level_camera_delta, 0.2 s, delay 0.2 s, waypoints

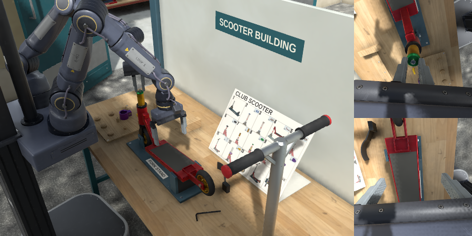R -62 762 1061, 6 99 -10, -84 0 -55, 110. L -192 690 1316, 1 100 0, -99 1 -16, 20. Base. Camera 1723, -3 54 84, 100 5 0

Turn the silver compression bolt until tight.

R500500500500500499500 L500500500500458501500 B500501500
